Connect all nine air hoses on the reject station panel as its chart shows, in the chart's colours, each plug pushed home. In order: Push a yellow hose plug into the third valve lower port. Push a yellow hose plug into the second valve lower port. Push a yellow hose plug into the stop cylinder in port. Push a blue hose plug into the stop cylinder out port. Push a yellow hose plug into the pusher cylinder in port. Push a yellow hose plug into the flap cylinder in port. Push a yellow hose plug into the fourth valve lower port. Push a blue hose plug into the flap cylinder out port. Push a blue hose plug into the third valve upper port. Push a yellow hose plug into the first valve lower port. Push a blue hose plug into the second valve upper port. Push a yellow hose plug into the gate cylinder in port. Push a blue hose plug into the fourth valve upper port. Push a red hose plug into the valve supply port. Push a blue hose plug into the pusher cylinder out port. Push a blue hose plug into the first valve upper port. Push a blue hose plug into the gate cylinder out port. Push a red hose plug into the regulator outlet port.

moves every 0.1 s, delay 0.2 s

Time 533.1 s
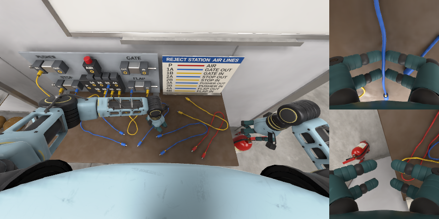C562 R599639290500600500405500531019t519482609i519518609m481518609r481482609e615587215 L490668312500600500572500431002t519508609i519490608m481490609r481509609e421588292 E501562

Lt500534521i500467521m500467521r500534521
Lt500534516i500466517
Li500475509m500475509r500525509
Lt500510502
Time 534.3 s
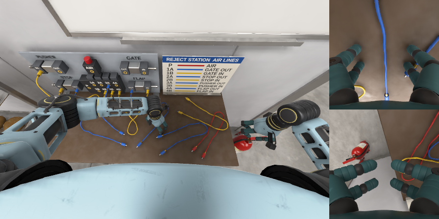C562 R599639290500600500405500531019t519482609i519518609m481518609r481482609e615587215 L490666312500600500572500431079t518548631i519452631m481452631r481548631e420588292 E501562

L499464499
L499468499
L499478499
Lm500500501
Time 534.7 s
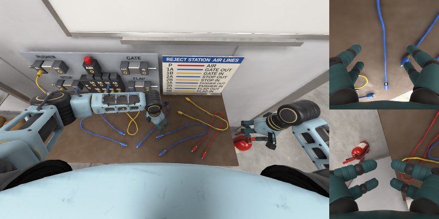C562 R599639290500600500405500531019t519482609i519518609m481518609r481482609e615587215 L491656312501600500572500431079t518548631i519452631m481452631r481548631e417584294 E501562

hold
hold
hold
B500495500
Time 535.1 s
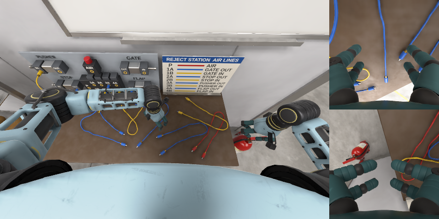C562 R599639290500600500405500531019t519482609i519518609m481518609r481482609e615587215 L490652312500600500572500431079t518548631i519452631m481452631r481548631e417583294 E501562

B499485500
B499477500
B499479500
B500488499
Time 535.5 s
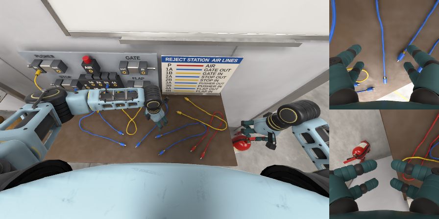C562 R600638289500600500405500531019t519482609i519518609m481518609r481482609e617587214 L491652312501600500572499431079t518548631i519452631m481452632r481548631e419583294 E501562

hold
hold
hold
hold
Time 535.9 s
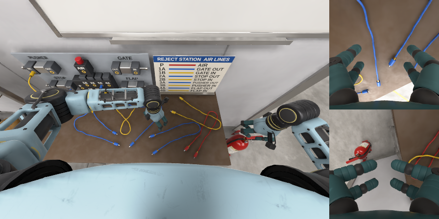C562 R599638290500600500405500531019t519482609i519518609m481518609r481482609e615587215 L490652312500600500572499431079t518548631i519452631m481452632r481548631e417583294 E501562

hold
hold
hold
hold
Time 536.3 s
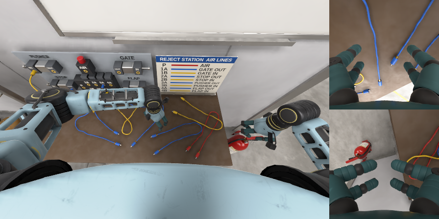C562 R599639290500600500405500531019t519482609i519518609m481518609r481482609e614587215 L490652312500600500572500431079t518548631i519452631m481452632r481548631e417583294 E501562

hold
hold
hold
L501499500i500501500r500499500
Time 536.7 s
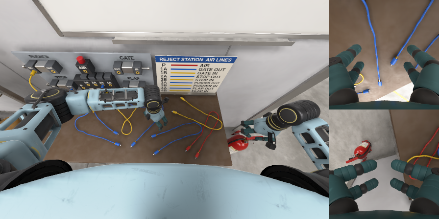C562 R599639290500600500405500531019t519482609i519518609m481518609r481482609e615587215 L491652312500600500572500431079t518548631i519452631m481452632r481548631e417583294 E501562

L507499506500502500500t500492493i500511488m500509490r500489488
L514499513500506500500t500488487i500512487m500511488r500488487
L521499520500519500500t500483483i500517483m500517484r500483483
L526499524501532500500t500487486i500513487m500515486r500487487
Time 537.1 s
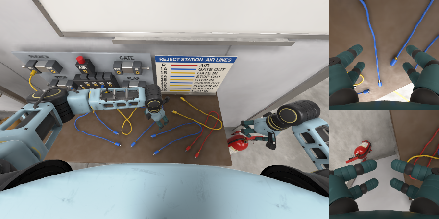C562 R599639290500600500405500531019t519482609i519518609m481518609r481482609e615587215 L494652315500600499569500428059t519538623i519462622m481461623r481537622e420583295 E501562

L527500525501543499500t500490490i500510490m500511489r500490490
L526502524501548499500t500491494i500509493m500509492r500492493
L525505522501550499500t500491497i500508497m500508496r500492497e533491510
L524508522501550499500t500497499i500505499m500505499r500495499
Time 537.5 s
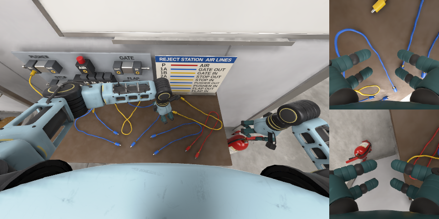C562 R599639290500600500405500531019t519482609i519518609m481518609r481482609e615587214 L502652323500600499533499406034t519525610i519474611m481474611r481526611e430581299 E501562

L523513522501549499500t500498499i500503498m500503498r500497498
L522518521501546500500t500498499i500503499m500504499r500497499
L519521518501534500500t500498499i500502499m500502498r500498499
L515520513501521500500
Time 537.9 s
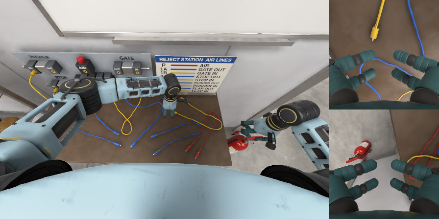C562 R599639290500600500405500531019t519482609i519518609m481518609r481482609e615587214 L510656331500600499475499403024t519520609i519480609m481479609r481520609e443580301 E501562

L508514507501509499500i500500501m500500501r500500501
Li500501500m500501500r500499500
hold
Lt500499500m500502499
